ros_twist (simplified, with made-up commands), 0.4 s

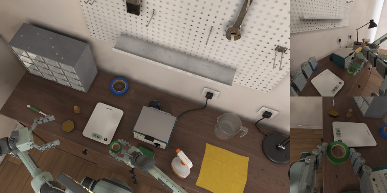R 399 23 106, 22 78 -59, 96 -27 0, 60. L 329 244 367, 66 -74 -7, -72 -66 20, 116. Camera 142 -235 1442, 39 15 -91, 36 -93 0

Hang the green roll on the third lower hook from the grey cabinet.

right_twist: {linear: {x: 0.000, y: 0.000, z: 0.069}, angular: {x: 0.00, y: 0.00, z: 0.00}}
right_gripper: {position: 0.046}
left_twist: {linear: {x: 0.000, y: 0.000, z: 0.070}, angular: {x: 0.00, y: 0.00, z: 0.00}}
left_gripper: {position: 0.116}
